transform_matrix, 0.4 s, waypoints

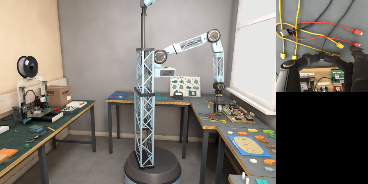R 602 -213 34, 9 -3 -100, 43 90 1, 9, tips 0 -18 158, 30 96 176, 0 14 160, -30 104 173. Base. Camera -506 -1774 635, 19 96 -21, 98 -19 0
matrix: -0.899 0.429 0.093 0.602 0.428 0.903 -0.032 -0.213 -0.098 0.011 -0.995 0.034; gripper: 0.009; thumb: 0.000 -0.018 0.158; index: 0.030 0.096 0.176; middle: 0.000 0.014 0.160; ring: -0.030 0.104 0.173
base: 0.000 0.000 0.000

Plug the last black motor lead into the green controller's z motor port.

matrix: -0.995 -0.092 0.046 0.591 -0.087 0.992 0.097 -0.199 -0.055 0.092 -0.994 0.033; gripper: 0.000; thumb: 0.000 -0.010 0.153; middle: 0.000 0.002 0.153; ring: -0.030 0.109 0.169
